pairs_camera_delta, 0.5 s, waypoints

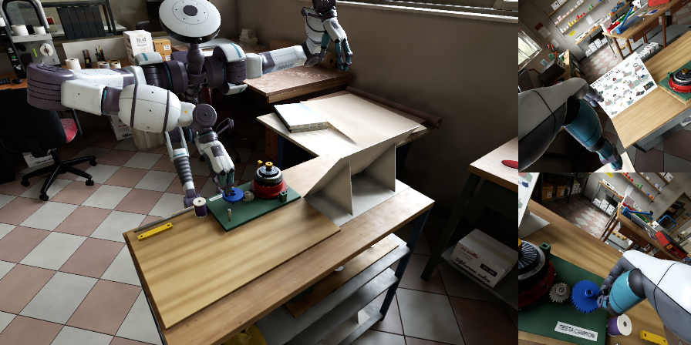R -120 55 1048, 0 84 55, 44 49 -75, 1, tips 23 43 153, 25 73 155, 8 56 78. L 306 -465 1264, 0 83 56, -49 -49 72, 119, tips 21 14 152, 30 -130 154, 6 -130 154. Base. Camera 746, 0 -83 -56

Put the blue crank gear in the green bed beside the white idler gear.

R: position x=-4 y=+9 z=+6 rotation rx=-1.0 ry=+0.1 rz=-0.1 grip=-1 thumb thumb_x=+5 thumb_y=+21 thumb_z=-8 index index_x=+3 index_y=-21 index_z=-8 middle middle_x=+0 middle_y=+0 middle_z=+0 | L: position x=+0 y=+0 z=+0 | base forward=+0 left=+0 turn_left=+0.0
